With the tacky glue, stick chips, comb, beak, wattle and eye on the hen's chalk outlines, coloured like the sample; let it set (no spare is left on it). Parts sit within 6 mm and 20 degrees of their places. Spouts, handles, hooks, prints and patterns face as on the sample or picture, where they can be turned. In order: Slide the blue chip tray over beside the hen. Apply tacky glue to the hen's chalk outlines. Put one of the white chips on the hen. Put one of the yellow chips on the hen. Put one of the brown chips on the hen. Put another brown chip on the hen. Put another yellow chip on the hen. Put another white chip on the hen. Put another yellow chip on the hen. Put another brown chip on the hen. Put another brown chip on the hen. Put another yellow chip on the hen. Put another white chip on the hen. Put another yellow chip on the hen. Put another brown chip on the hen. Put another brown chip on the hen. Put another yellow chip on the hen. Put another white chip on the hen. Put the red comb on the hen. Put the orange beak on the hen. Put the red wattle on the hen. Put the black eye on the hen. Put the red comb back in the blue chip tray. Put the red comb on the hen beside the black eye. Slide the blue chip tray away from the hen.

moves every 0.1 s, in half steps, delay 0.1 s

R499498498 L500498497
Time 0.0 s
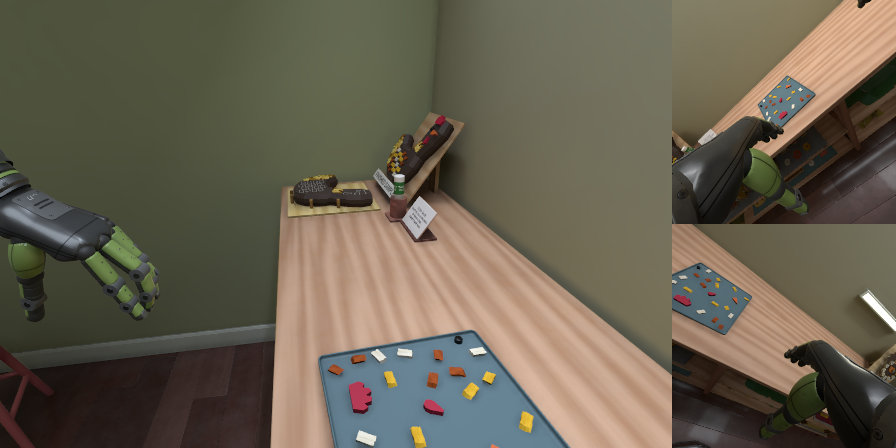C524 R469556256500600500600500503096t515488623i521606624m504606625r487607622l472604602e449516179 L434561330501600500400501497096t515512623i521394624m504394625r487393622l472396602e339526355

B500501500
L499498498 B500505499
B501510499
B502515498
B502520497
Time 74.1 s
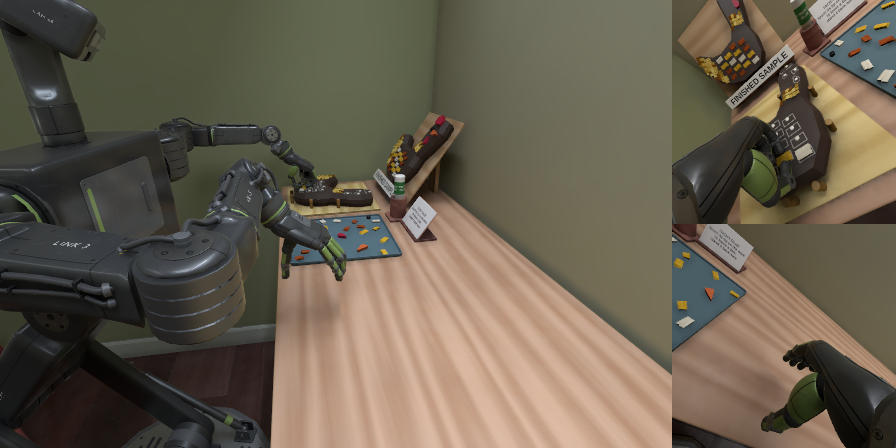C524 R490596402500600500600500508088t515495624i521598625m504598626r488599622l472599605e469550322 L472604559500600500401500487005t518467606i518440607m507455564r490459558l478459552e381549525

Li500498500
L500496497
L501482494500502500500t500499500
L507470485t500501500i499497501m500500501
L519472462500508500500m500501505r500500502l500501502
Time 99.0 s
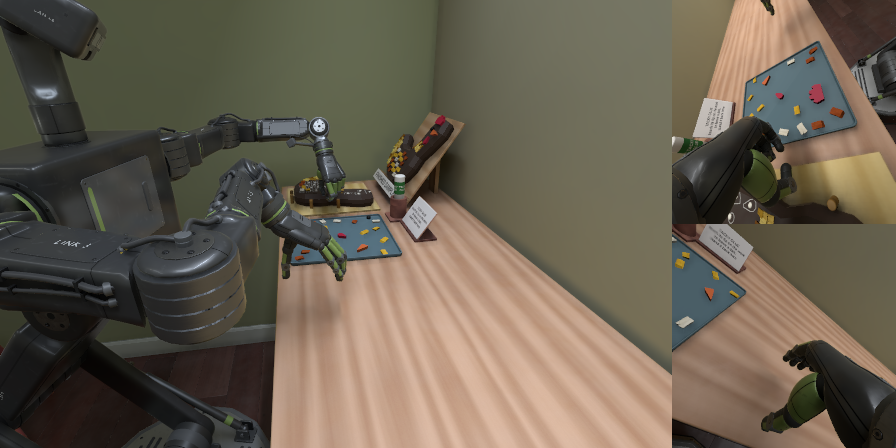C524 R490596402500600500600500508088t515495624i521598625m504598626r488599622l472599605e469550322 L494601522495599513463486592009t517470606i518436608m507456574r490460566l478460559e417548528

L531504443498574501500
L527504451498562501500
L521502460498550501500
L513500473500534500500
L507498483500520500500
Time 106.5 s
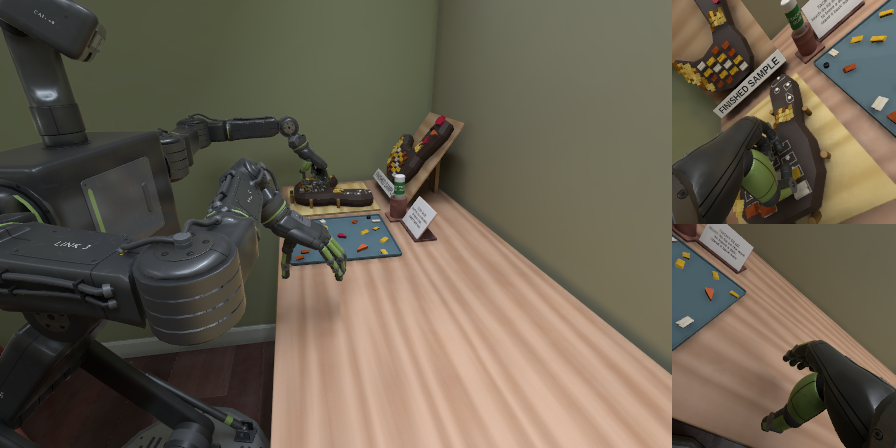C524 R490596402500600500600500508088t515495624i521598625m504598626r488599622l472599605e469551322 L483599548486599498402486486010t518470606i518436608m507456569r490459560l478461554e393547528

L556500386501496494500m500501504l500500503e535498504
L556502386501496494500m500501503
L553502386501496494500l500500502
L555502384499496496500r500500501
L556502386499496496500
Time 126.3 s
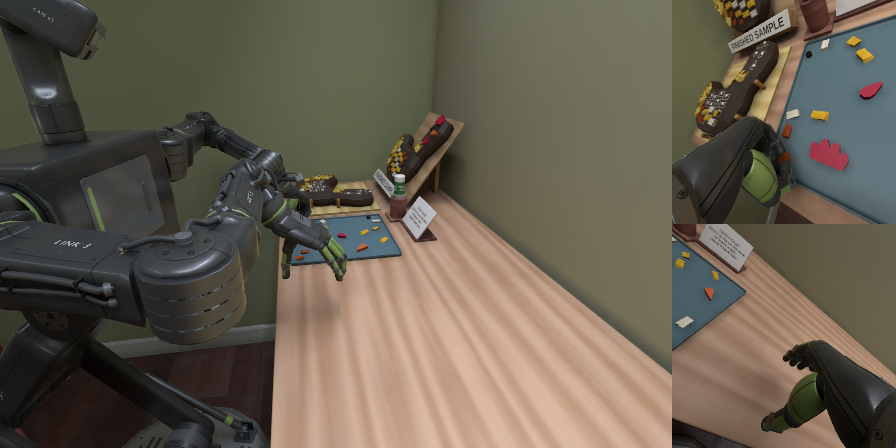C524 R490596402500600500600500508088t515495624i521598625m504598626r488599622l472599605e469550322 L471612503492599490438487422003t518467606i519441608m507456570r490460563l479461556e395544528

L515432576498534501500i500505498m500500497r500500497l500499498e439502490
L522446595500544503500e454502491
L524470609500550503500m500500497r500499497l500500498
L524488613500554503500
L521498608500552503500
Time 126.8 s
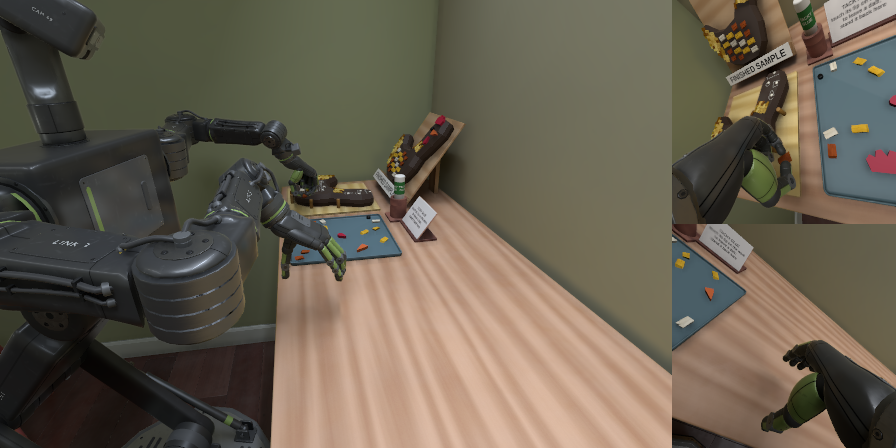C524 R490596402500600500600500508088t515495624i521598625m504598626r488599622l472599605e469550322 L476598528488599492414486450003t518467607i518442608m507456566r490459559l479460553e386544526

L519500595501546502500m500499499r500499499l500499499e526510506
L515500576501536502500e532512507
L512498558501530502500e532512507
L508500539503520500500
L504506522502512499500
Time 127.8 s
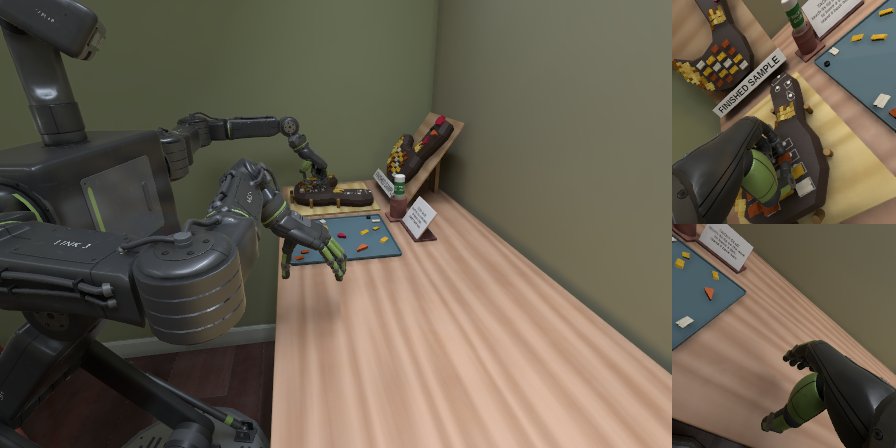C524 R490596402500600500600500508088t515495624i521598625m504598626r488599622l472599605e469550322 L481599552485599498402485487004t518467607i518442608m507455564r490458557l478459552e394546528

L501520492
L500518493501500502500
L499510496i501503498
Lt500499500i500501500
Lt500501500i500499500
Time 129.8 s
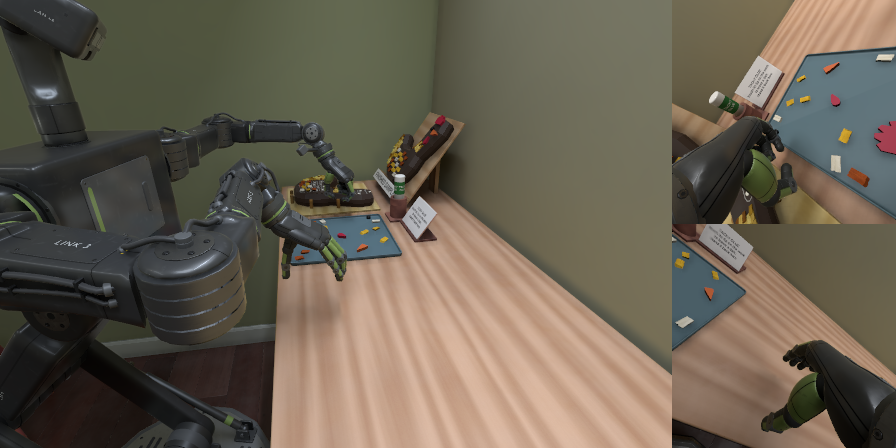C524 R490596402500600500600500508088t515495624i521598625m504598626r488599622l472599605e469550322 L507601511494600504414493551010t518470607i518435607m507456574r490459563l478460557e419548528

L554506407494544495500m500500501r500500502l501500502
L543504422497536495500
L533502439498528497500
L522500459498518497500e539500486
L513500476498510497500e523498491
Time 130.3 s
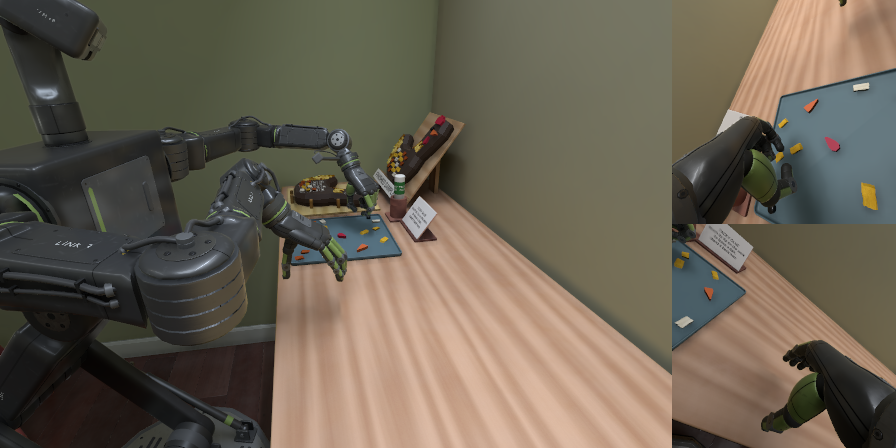C524 R491596402500600500600500508088t515495624i521598625m504598626r488599622l472599605e469550322 L520603490498600501437498577010t518470607i518435607m507456574r490459565l479460559e436549523

L505496489499506498500e514498495
L499498496
hold
hold
hold
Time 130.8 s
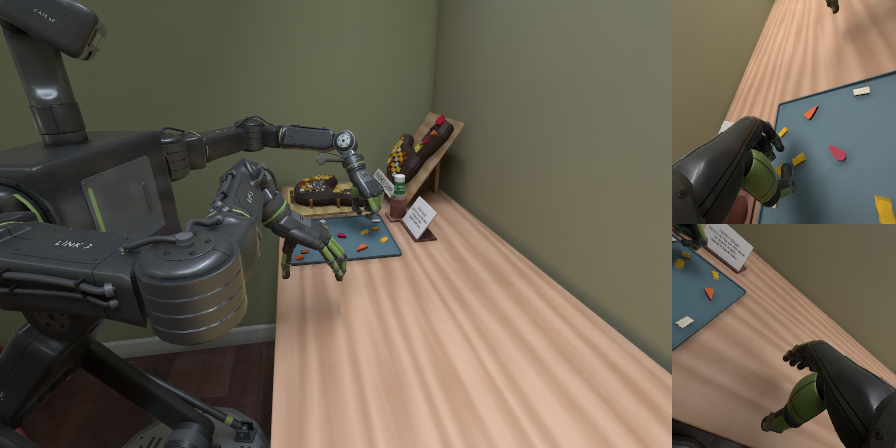C524 R490596402500600500600500508088t515495624i521598625m504598626r488599622l472599605e469550322 L522603488499600500440499580010t518470607i518435607m507456574r490459565l479460559e437549522

hold
L496496498
L494496499
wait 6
L502514496500496500500
L504532492500494500500
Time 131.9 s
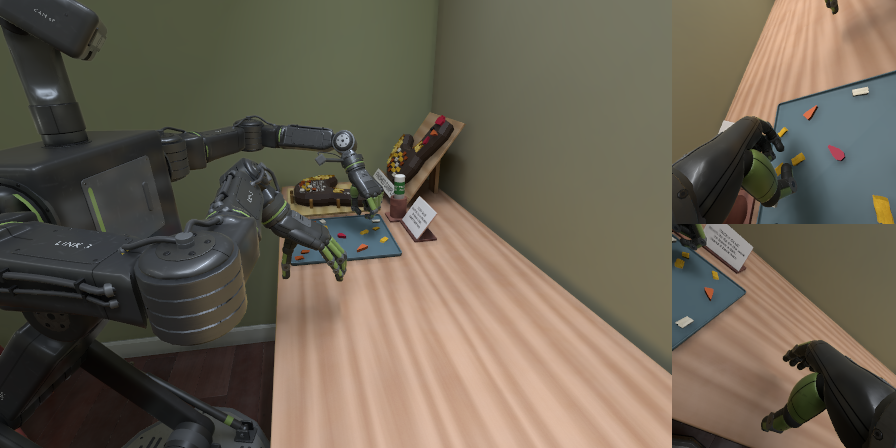C524 R490596402500600500600500508088t515495624i521598625m504598626r488599622l472599605e469550322 L522603488500600500439500579010t518470607i518435607m507456574r490459565l479460559e437549522

L503544490500494500500
L501546492500494500500
L499538496
L498524497500498497500
L498512497
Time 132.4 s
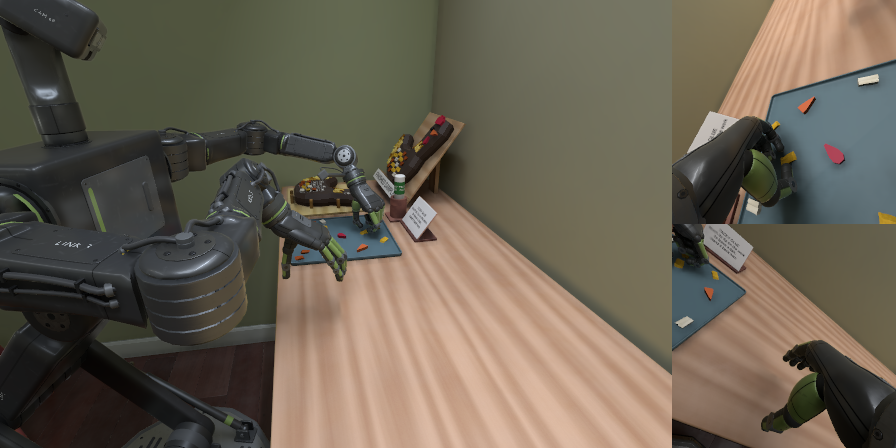C524 R491596402500600500600500508088t515495624i521598625m504598626r488599622l472599605e469550322 L523615486499600500435499576010t518470607i518435607m507456574r490459565l479460559e439552521

L499506498t500495500i500505501
Li500504501
Li500504501
Li501505500
Lt500502499i500501499
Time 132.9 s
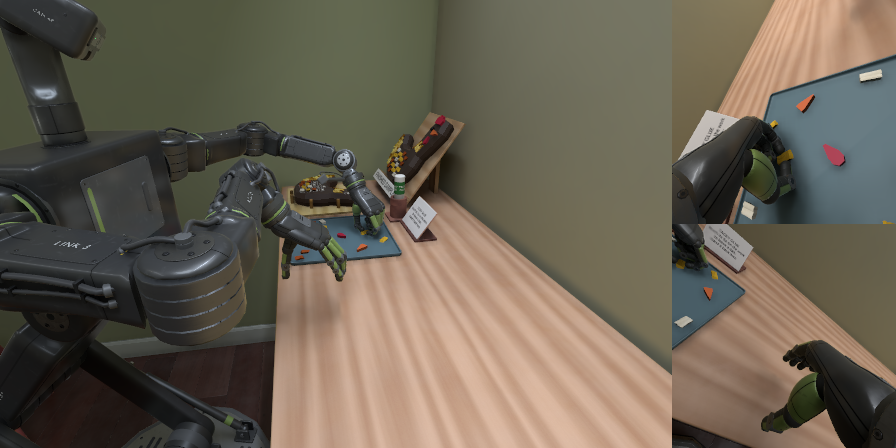C524 R490596402500600500600500508088t515495624i521598625m504598626r488599622l472599605e469550322 L523616486500600500435500576004t518466607i518439608m507456574r490459565l479460559e439552521

Lt500499498i500503498m500500497r500500498l500500498
L496500501i500502499r500500497
L494488502t500497499i500503500m500500497l500500497
L491474509501496502500m500500497r500500497
L482464530501488502500t500497499i500504499m500500497r500500497l501499498
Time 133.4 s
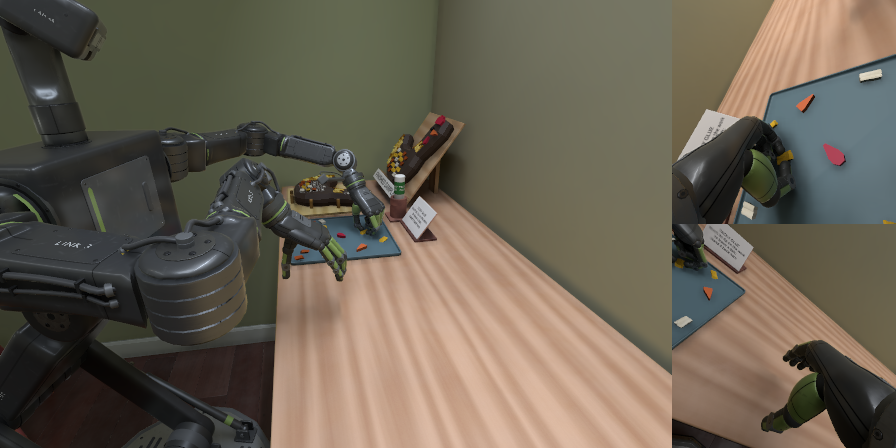C524 R491596402500600500600500508088t515495624i521598625m504598626r488599622l472599605e469550322 L523615487500600500435500576003t518467606i518441607m507456571r490459563l479460556e438552522

L468462555504478502500m500500497l501499498
L454460580505468504500i501504499m500500497r500500497l500499498
L447456594503462505500t501496499m500500497l500500498
L445454601503460505500i501504498m500500497r499499498l500500498
L443456602503458505500
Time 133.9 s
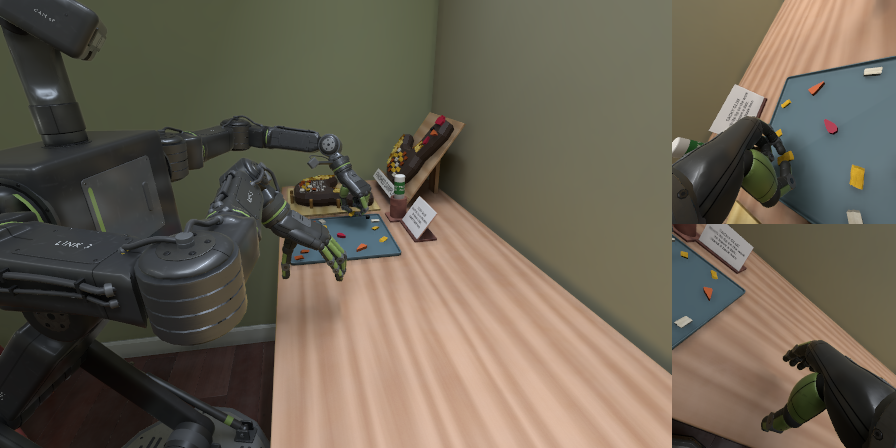C524 R490596402500600500600500508088t515495624i521598625m504598626r488599622l472599605e469550322 L513606504497600502419496559003t518467606i518441608m507456567r491459559l479459554e424548527

L444462604503458505500
L443472605505458507500
L441484606503458508500e449502505
L441492606503458508500e455504503
L445496601502460506500e466502500
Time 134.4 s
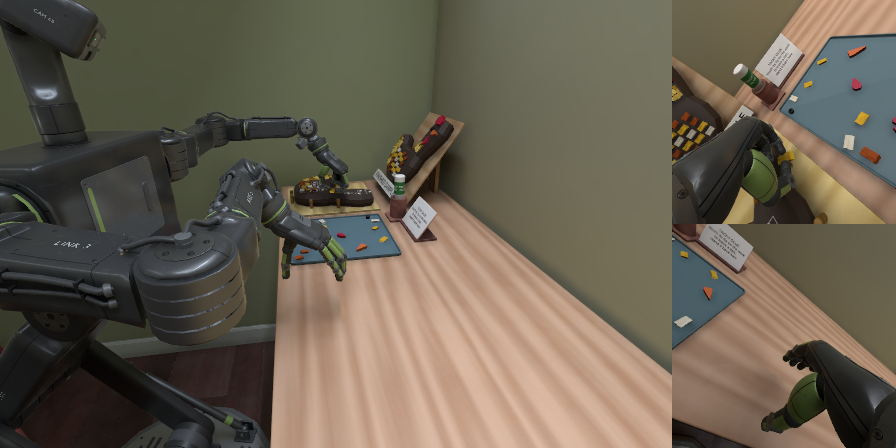C524 R490596402500600500600500508088t515495624i521598625m504598626r488599622l472599605e469551322 L496598536489599502402489519003t518467606i519441608m507456565r490458558l479459552e403547529

L449496593502464506500
L456498576502470506500
L466498559502476503500
L478502538501484502500
L488504521501492502500
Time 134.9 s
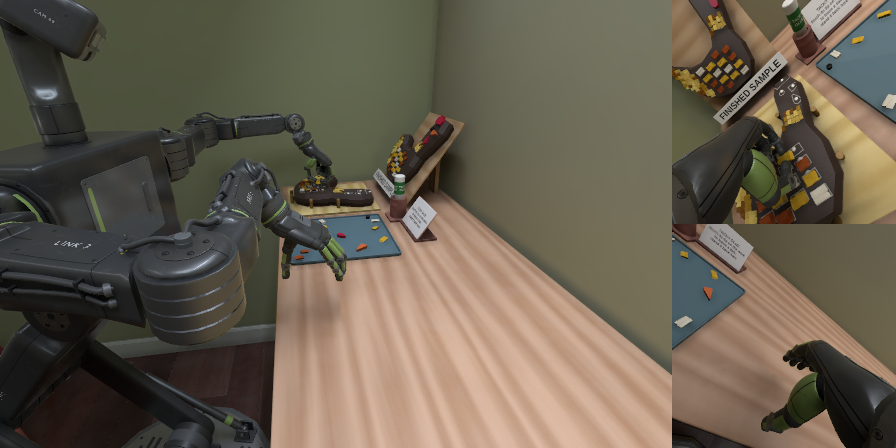C524 R490596402500600500600500508088t515495624i521598625m504598626r488599622l472599605e469551322 L484598558485599498402485490003t518467606i519441608m507456565r490458558l479459552e399546529

L494500509
L498498501
hold
hold
hold
hold
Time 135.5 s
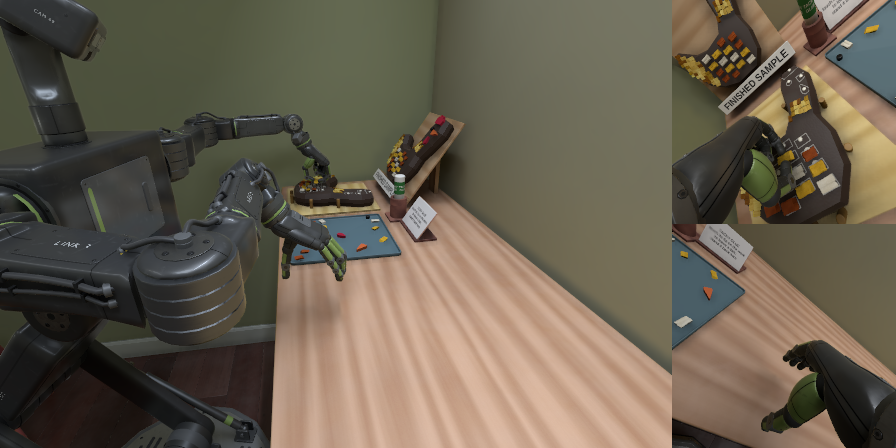C524 R490596402500600500600500508088t515495624i521598625m504598626r488599622l472599605e469551322 L483599560484599498402484488003t518467606i519441608m507456565r490458558l479459552e399546529

hold
L500496497
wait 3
L500510497500498500500
L500522497
L499522498
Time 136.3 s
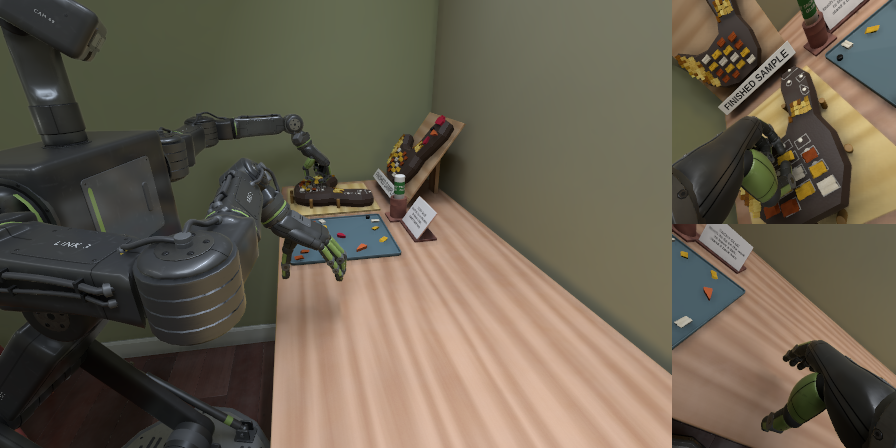C524 R490596402500600500600500508088t515495624i521598625m504598626r488599622l472599605e469551322 L483600560484599498402484487003t518467606i519441608m507456565r490458558l479459552e399546529

L499512498t500497499i500503498r500499499
L499504498t500499500i500501500r500500499
Lt500501500i500499500r500501500
Lt500503500i500497500r500500501
hold
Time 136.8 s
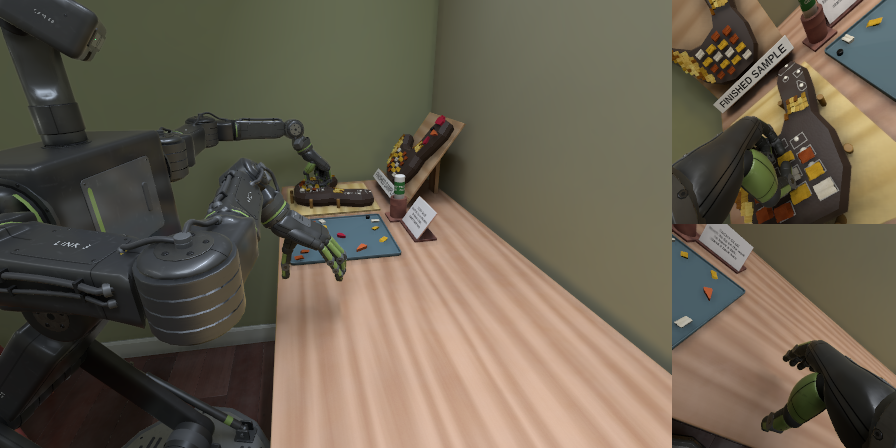C524 R490596402500600500600500508088t515495624i521598625m504598626r488599622l472599605e469551322 L483603560484599498402484487004t518468607i518441608m507456565r490459558l479459552e399546529

hold
L499496498
L500486497i500498501
L504476492500494500500t500502500i500497501
L519474474502482499500t500501500i500497500m500500504r500500502l500501503
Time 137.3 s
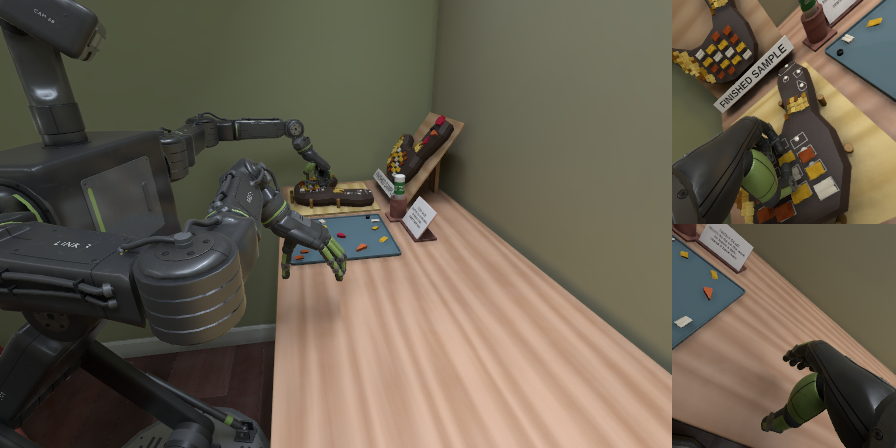C524 R490596402500600500600500508088t515495624i521598625m504598626r488599622l472599605e469551322 L484602560484599498402484486008t518470607i518438608m507456565r490458558l479459552e400546529

L535480456502466499500i499498500m500500506r500500503l500501504
L552488435500450497500t499500500m500500506r500500504l500501503
L564496422502440496500m499500505
L570498413503434498500r500500502l500500502
L574496410503430498500r500500502
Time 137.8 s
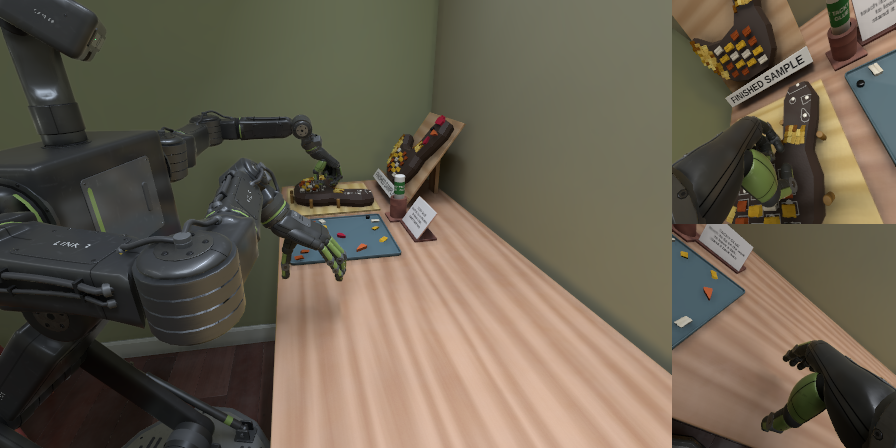C524 R490596402500600500600500508088t515495624i521598625m504598626r488599622l472599605e469551322 L495599546487599493413485453010t518470606i518436608m507456572r490458562l478461556e405545529

L575496409502428496500m500500502
L574496410502426496500r500500502l501500502
L572498412502428496500r500501501e625512462
L569502414503432498500r500501501e626508449
L562506421503438498500r500501501l500500501e613510441
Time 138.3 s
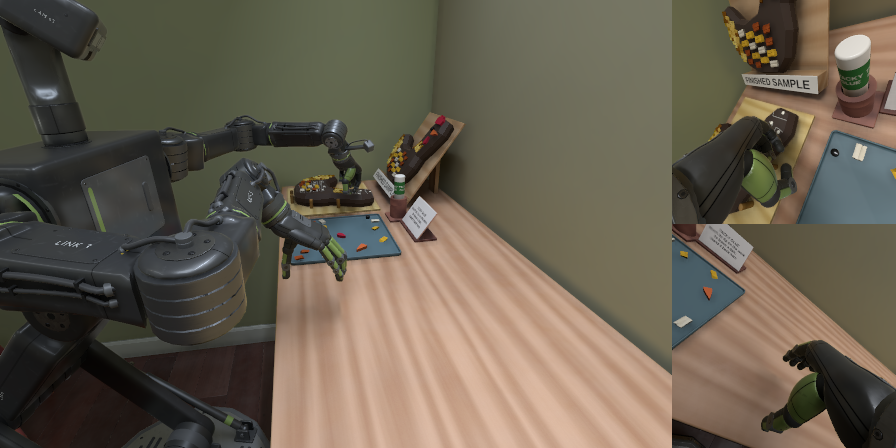C524 R491596402500600500600500508088t515495624i521598625m504598626r488599622l472599605e469550322 L517599520495599487467486407009t517470606i518436608m506457574r490459565l479461559e441550520

L551508431503446498500e601512438
L540508446502456499500
L531508458502466499500
L521504470502478499500
L512500482502488499500
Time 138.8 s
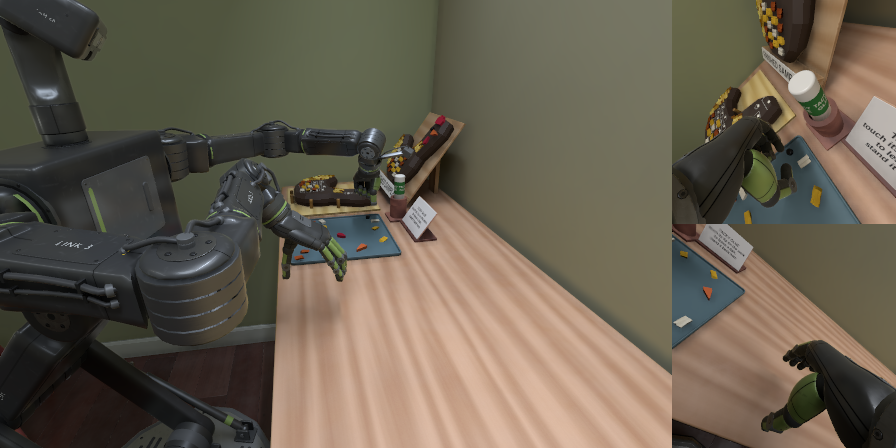C524 R491596402500600500600500508088t515495624i521598625m504598626r488599622l472599605e469550322 L530602504501599488509488401009t517470606i518436608m506457574r490460566l478461560e460552507

L504498492499494498500
L499498496
L498498497500500500500
hold
hold
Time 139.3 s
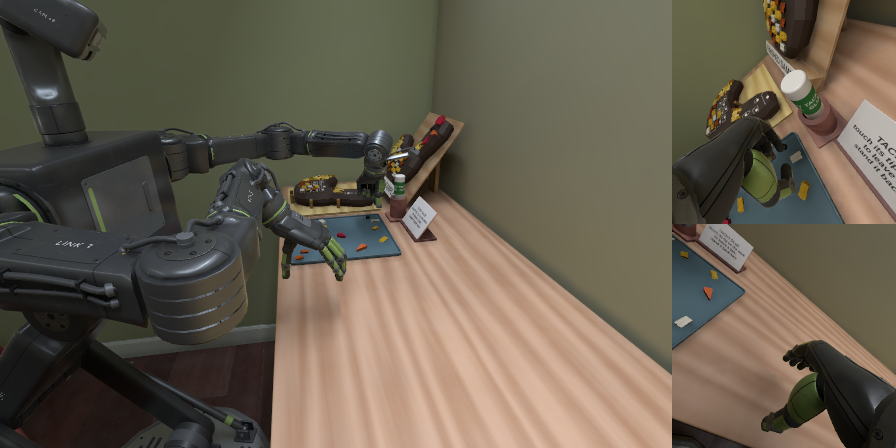C524 R490596402500600500600500508088t515495624i521598625m504598626r488599622l472599605e469550322 L532603503501599488513488402009t517470606i518436608m506457574r490460566l478461560e461552505

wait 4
L497496500
hold
L497496500
hold
hold
L497514502
L495532506
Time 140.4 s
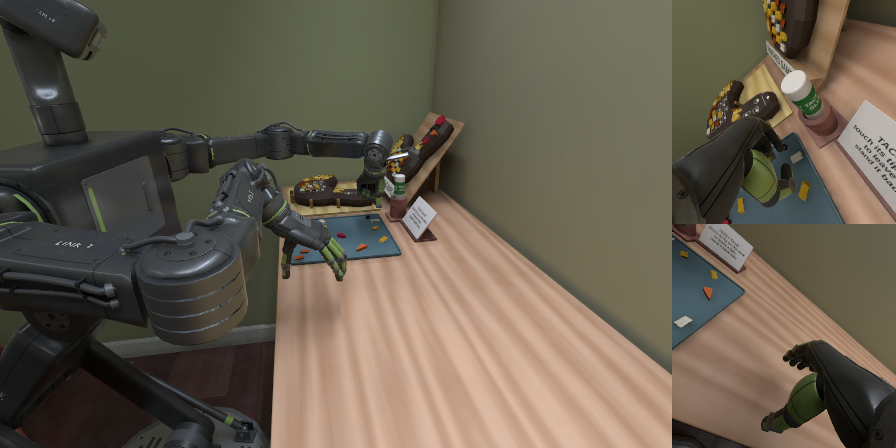C524 R490596402500600500600500508088t515495624i521598625m504598626r488599622l472599605e469550322 L532603503501599488513488402009t517470606i518436608m506457574r490460566l478461560e461553506

L493546507
L495548506
L495538503
L496524501
L499514498
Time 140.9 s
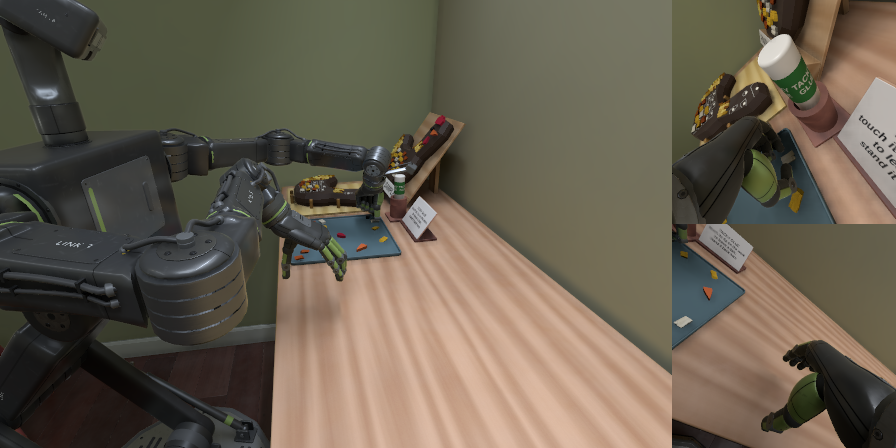C524 R491596402500600500600500508088t515495624i521598625m504598626r488599622l472599605e469550322 L531615505501599488513488402009t517470606i518436608m506457574r490460566l478461560e460557506

L499508498t500495500i501505500
hold
Li500505500
Lt500498500i500505500
Lt500502499i500501499
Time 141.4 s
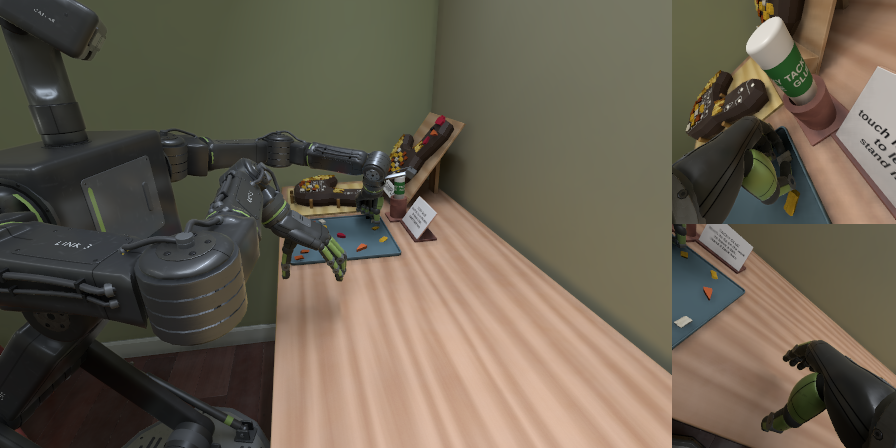C524 R490596402500600500600500508088t515495624i521598625m504598626r488599622l472599605e469550322 L531617505501599488513488402003t517466607i518440608m506457574r490460566l478461560e460558506

L496498498499500498500t501500498i501503498m500500498r500500498l501500498
L496496498t501498498m500500497r500500497
L496482501500502500500t500496499i500503499m500500497l501500497
L493464505500506500500m500500497r500500497
L480446524500518500500i500504499m500500497r500500497l500500498e472472530
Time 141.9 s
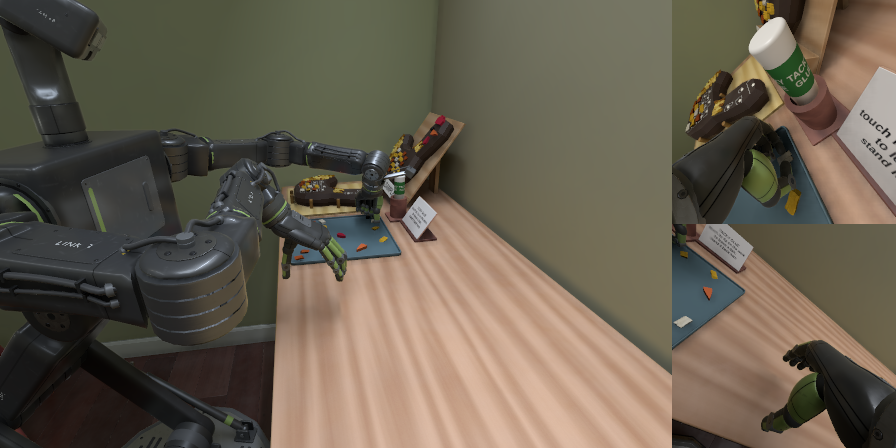C524 R491596402500600500600500508088t515495624i521598625m504598626r488599622l472599605e469550322 L530614505502599488512487401003t518467606i518441607m506457571r490460563l479461557e459557507

L461434545500532500500m500500497l500500498
L445432564498546501500m500500497r500500497l500499498
L434440577497556502500
L427462587497564502500t501496498m500500497r500499498l500499498
L422486593497568502500
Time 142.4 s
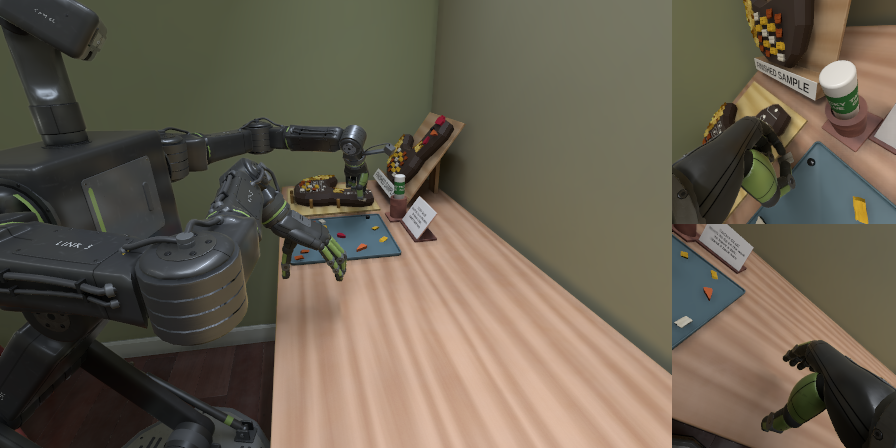C524 R490596402500600500600500508088t515495624i521598625m504598626r488599622l472599605e469550322 L517599521497599487472487405003t517467607i518442608m506456567r490460559l479460554e434549523

L421496596498570501500
L420498594498570501500t500496498m500499499r500499499l500499499
L420498592498570504500
L422498590498568504500
L429498586498564501500e442502502
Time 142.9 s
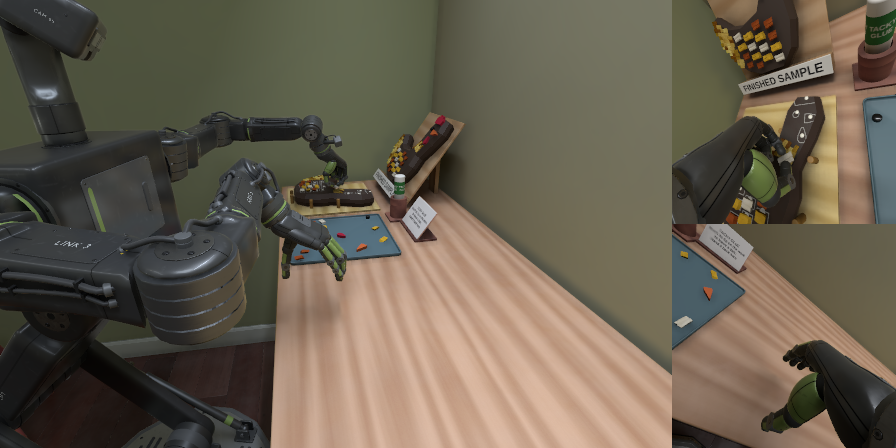C524 R490596402500600500600500508088t515495624i521598625m504598626r488599622l472599605e469551322 L496598548488599491420485442003t518467607i518442608m506456565r490458558l478459552e405545529

L436498578500558500500
L447500563501548502500
L458500548501538502500
L472502530501526502500
L483502517501516502500
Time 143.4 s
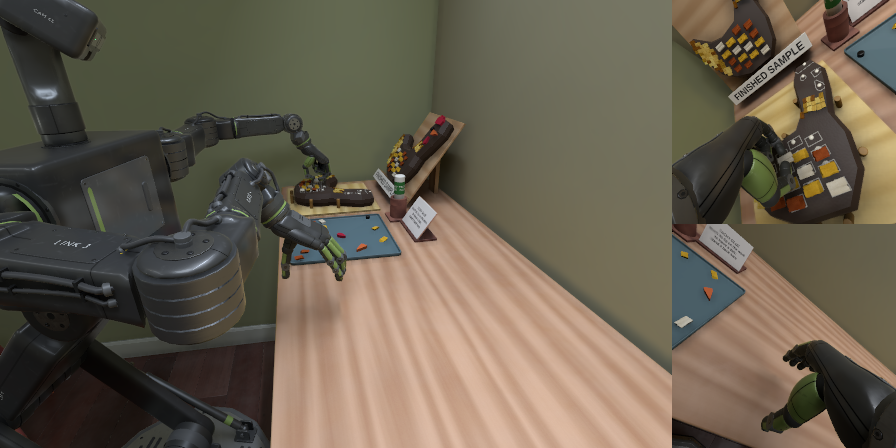C524 R490596402500600500600500508088t515495624i521598625m504598626r488599622l472599605e469551322 L481599566486599497403485482003t518467607i518442608m506456565r490458558l478459552e399546529

L492500506
L497498500500502500500
hold
L499498498
L499500498
L498508497500502503500
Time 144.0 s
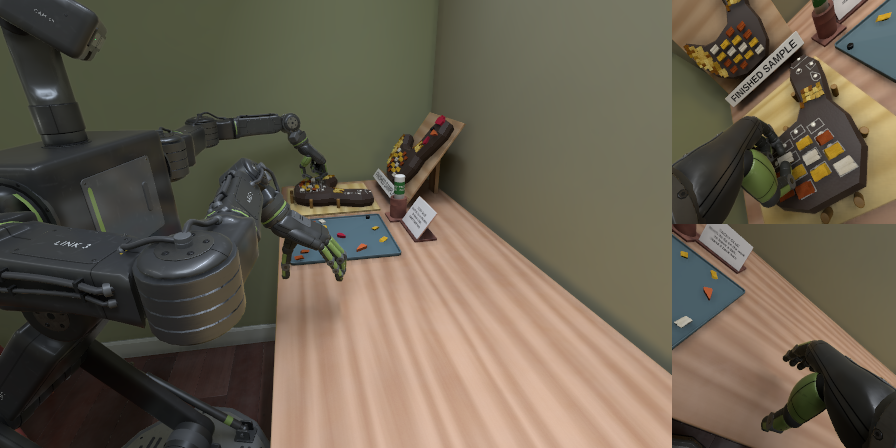C524 R490596402500600500600500508088t515495624i521598625m504598626r488599622l472599605e469551322 L480599568485599498402485487003t518467607i518442608m506456565r490458558l478459552e399546529

L498518494
L499516496
L498510497t500497498
L499504498t500499499i500501499
Lt500501500i500499500
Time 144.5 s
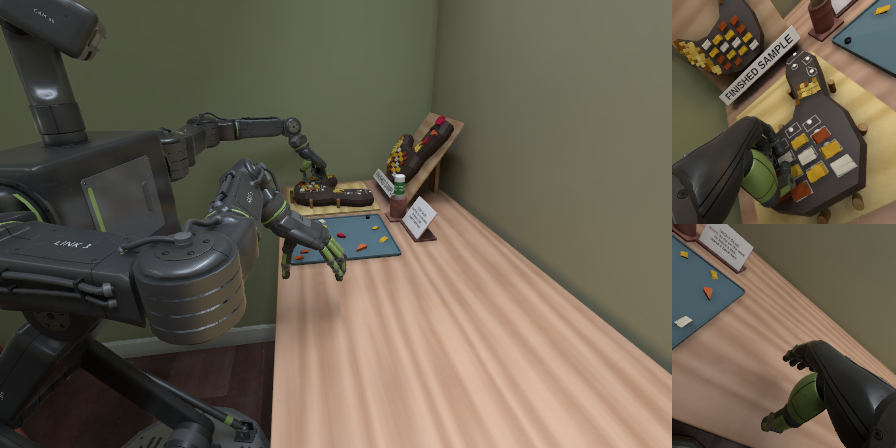C524 R490596402500600500600500508088t515495624i521598625m504598626r488599622l472599605e469551322 L480603567484599498402484488003t518467606i518441608m506456565r490458558l478459552e400547529

Lt500503500i500497500
hold
hold
L498496497t500502501
L501486494i499498501
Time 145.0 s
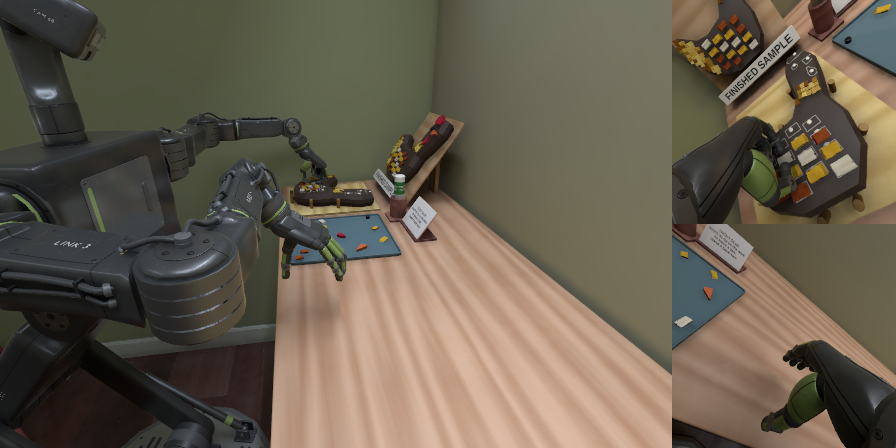C524 R490596402500600500600500508088t515495624i521598625m504598626r488599622l472599605e469551322 L480603567484599498402484488006t518469606i518440607m506456565r490458558l478459552e400547529

L505474489500504500500t500504501i499497501
L522474462500512497500t500501500i499497500m500501504r500500502l500500502
L541482434499522496500m500500506l500500503
L556492410499530496500m500500506r500501506l501502505
L565496399500534493500m500500505l500501503
